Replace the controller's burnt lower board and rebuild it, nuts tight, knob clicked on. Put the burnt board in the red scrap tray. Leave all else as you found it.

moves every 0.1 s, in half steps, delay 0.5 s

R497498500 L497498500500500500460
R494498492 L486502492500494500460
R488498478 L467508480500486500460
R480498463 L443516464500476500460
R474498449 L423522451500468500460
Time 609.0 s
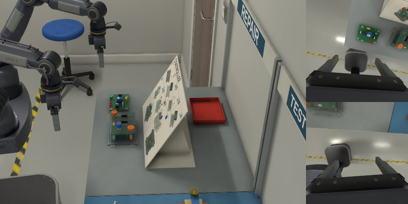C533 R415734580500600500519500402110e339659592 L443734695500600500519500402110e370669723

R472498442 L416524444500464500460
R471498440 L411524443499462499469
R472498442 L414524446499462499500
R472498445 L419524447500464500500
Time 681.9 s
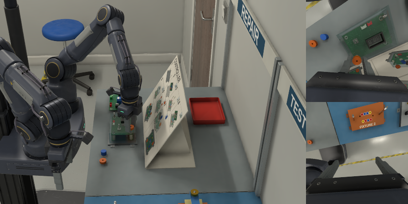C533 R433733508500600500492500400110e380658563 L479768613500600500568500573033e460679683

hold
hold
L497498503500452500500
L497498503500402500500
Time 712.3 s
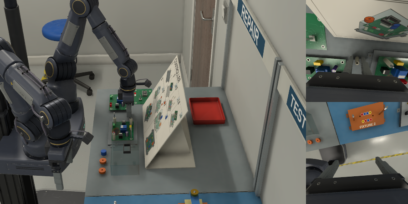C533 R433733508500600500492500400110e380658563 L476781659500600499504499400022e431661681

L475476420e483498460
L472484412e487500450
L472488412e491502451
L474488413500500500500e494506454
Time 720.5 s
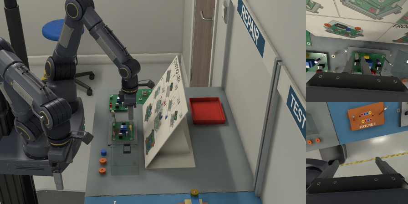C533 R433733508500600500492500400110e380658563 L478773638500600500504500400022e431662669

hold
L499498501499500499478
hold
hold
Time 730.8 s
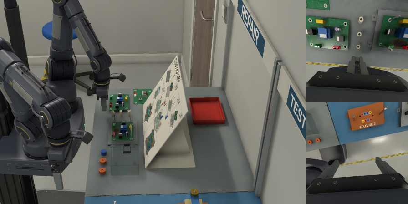C533 R433733508500600500492500400110e380658563 L448777658500600500504500400010e414655687

L499502501500502500512
hold
hold
hold
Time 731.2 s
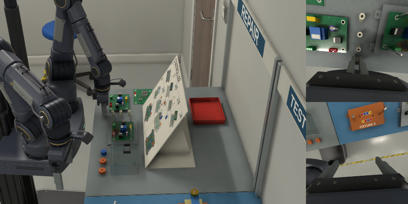C533 R433733508500600500492500400110e380658563 L448782658500600500504500400010e417656682

hold
hold
L500486503
L500470503
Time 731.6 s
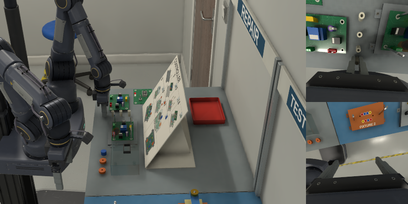C533 R433733508500600500492500400110e380658563 L448783658500600500503500400019e418656682

L499456501
L497448500499496501514
L501442493498476511500
L506436484497452521500
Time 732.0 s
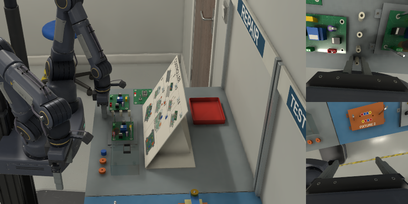C533 R433733508500600500492500400110e380658563 L448781658500600500503500400022e417656683

L516436468493434529500
L526442451486422533500
L541464432480418533500
L552484417477416531500
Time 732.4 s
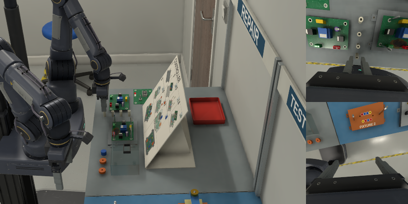C533 R433733508500600500492500400110e380658563 L448771657497600499510499401022e410655693

L556498413473418524500e545508449
L557506414468418520500e541510462
L552530428465422514500
L542552446466426510500
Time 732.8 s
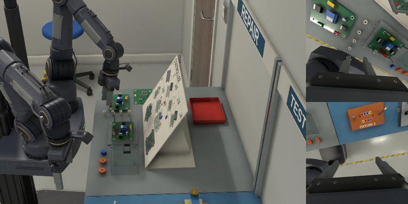C533 R433733508500600500492500400110e380658563 L454759647479596482561499421036e414656690

L530554468473438505500
L520546481480452501500
L510528493489474498500
hold
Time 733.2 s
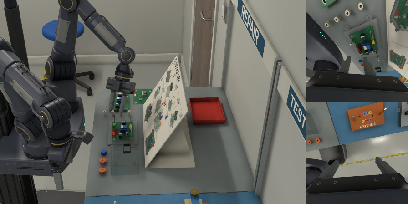C533 R433733508500600500492500400110e380658563 L467763627487584447597500475036e424658681

hold
L497500503500500500500
hold
L499510501
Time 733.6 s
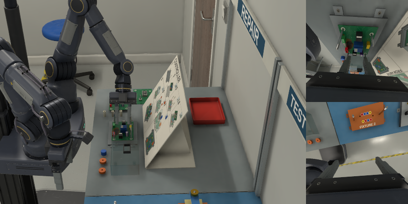C533 R433733508500600500492500400110e380658563 L471771623502576435600500503036e432661682

L499520501
L499526501
L497522503
L497516503
L499510501
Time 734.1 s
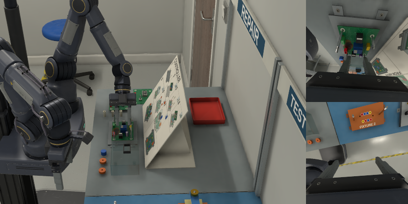C533 R433733508500600500492500400110e380658563 L471771623503576435600500504036e433661682

hold
hold
L499498501500500500479
hold
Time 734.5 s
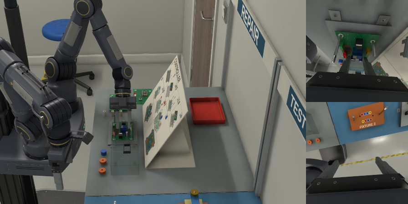C533 R433733508500600500492500400110e380658563 L471777623502576435600500504036e437663680

hold
hold
hold
hold
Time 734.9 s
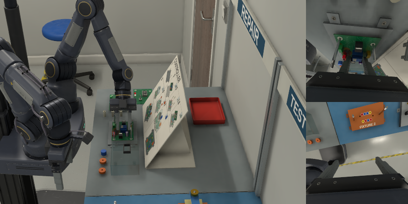C533 R433733508500600500492500400110e380658563 L471777623502576435600500504035e438664680

L499482501
L499464501
L499444501
L497430503500498500500
L497424503
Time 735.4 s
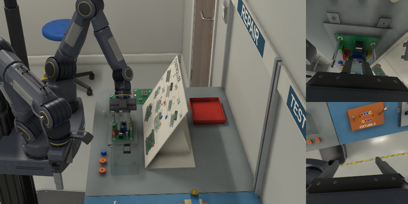C533 R433733508500600500492500400110e380658563 L471777623502576435600500504027e438664680

L497430506
L500448524
L501468547
L503484573500498500500e475496539
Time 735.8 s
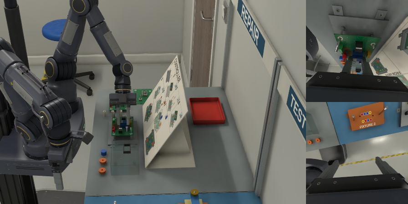C533 R433733508500600500492500400110e380658563 L471767623502576436600500504027e429659684

L503494598e475500545
L502500613500498500500e479502549
L505504622500496500500e483504545
L505508627
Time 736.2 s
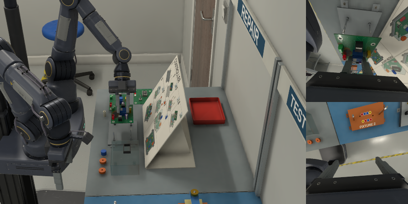C533 R433733508500600500492500400110e380658563 L471756628503576436600500504027e419657691

L505510627500498500500
L505510627500496500500
L508512624
L519512624501498499500
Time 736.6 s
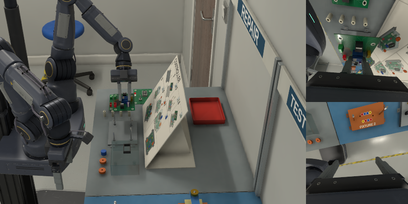C533 R433733508500600500492500400110e380658563 L473755651505576435600500507027e414657701

L537512616503498500500
L569510591501496501500
L597512563500496500500
L616512531
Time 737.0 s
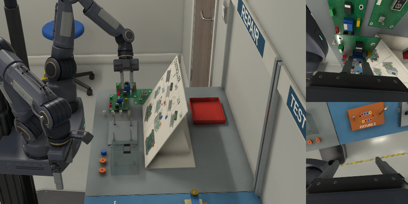C533 R433733509500600500492500400110e380658563 L474757678506576435600500510027e416658706

L624510510500496497500e601554479
L623510502
L627510500500496497500
L629510502499494499500
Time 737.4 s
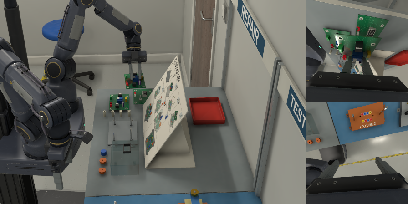C533 R433733509500600500492500400110e380658563 L488760697507576436599501512027e434663703

L624510498
L624508484500496497500
L619508465500494497500
L603508435
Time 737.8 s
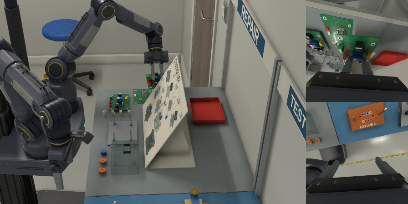C533 R433733509500600500492500400110e380658563 L518763699509576436599500514027e454676700

L584510414499496499500
L564510407500496497500e529546456
L547514413500496497500e522536455
L531518431499496499500
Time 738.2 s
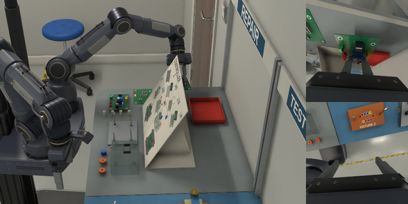C533 R433733509500600500492500400110e380658563 L541765696510577436599500516027e469693700

L522520452
L510514477
L501504493
hold
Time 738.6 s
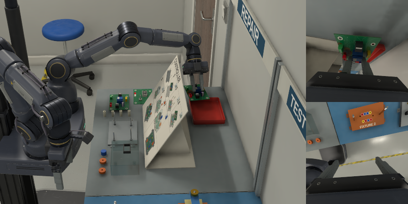C533 R433733508500600500492500400110e380658563 L556768678512577437598500519027e476704693

hold
hold
hold
L497496500
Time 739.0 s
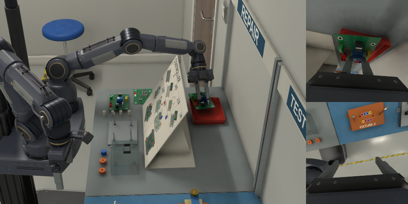C533 R433733509500600500492500400110e380658563 L559771672513576436598500520027e478707690

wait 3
L505498483
L516500465
L518502460
L514506467
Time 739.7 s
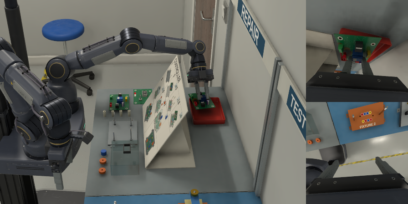C533 R433733508500600500492500400110e380658563 L559771671513576436598500520027e477707690

L508506477
L502508489
L500516497
L499522501
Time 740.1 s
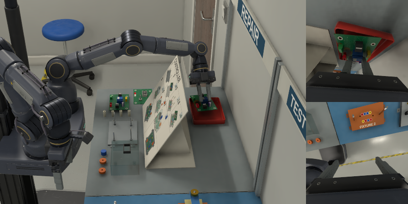C533 R433733508500600500492500400110e380658563 L562771666512576437598500519027e479710688

L497524503
L497518500
L497512500
L499508501
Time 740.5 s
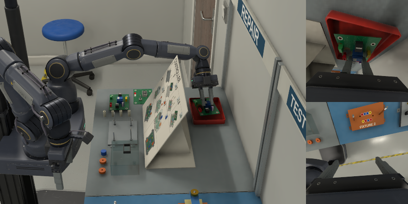C533 R433733508500600500492500400110e380658563 L563774662513576436598500520027e480713687

L499504501
L499502501501500499510
L497500500500500500509
L497500500500500500500
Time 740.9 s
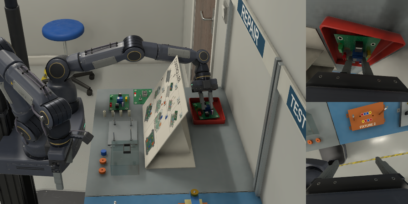C533 R433733508500600500492500400110e380658563 L563779662513576436598500520027e480715687

hold
hold
hold
hold
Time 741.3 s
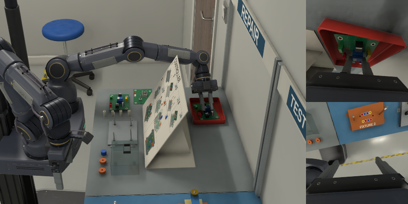C533 R433733508500600500492500400110e380658563 L563779662513576436598500520027e480715687

hold
L499488501
L497478503
L496468502
L496462504500500500503
L486460527
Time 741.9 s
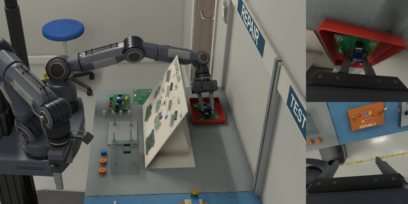C533 R433733508500600500492500400110e380658563 L563780662513576437598500520036e480715687

L473466556
L458478587
L445490607e479458538
L432494612e476456538
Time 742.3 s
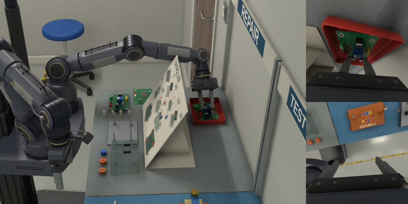C533 R433733508500600500492500400110e380658563 L563775662513576437598500520036e480712687

L420496608501506501500
L397498585513530501500
L377502563524556500500
L360500537530572500500
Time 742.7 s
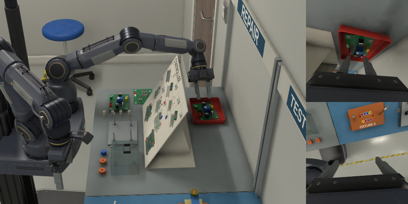C533 R433733508500600500492500400110e380658563 L557769676513576437598499520039e475703693

L358500519532576497500
L359500509532578492500e437422450
L356500506531580487500e420416451
L364498497526578483500
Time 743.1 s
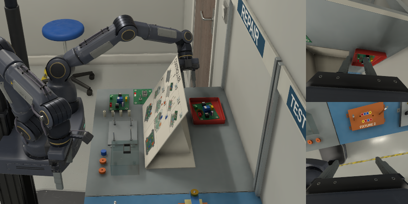C533 R433733509500600500492500400110e380658563 L537769697505580440600498505039e469692698

L371498484523578481500
L377500463522580476500
L387500445519580474500
L405502437515570475500
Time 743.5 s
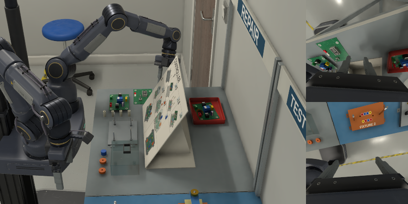C533 R433733508500600500492500400110e380658563 L507769701482592464587498452039e454675690

L422508440510560477500
L443518453505546483500
L463524469501530490500
L480516484500516494500
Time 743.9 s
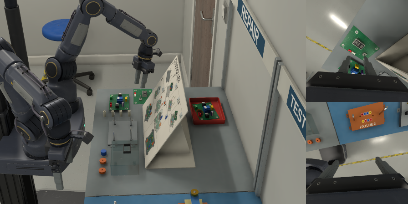C533 R433733508500600500492500400110e380658563 L477769694487599493540498408039e427659690

hold
hold
hold
L500500500
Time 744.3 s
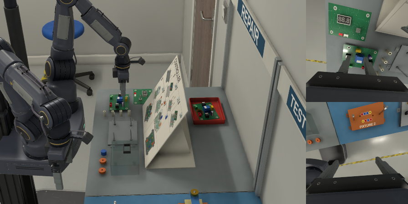C533 R433733508500600500492500400110e380658563 L465772684498600500508500400039e414656694

L500502500
L500512500
L500522500
L499526501
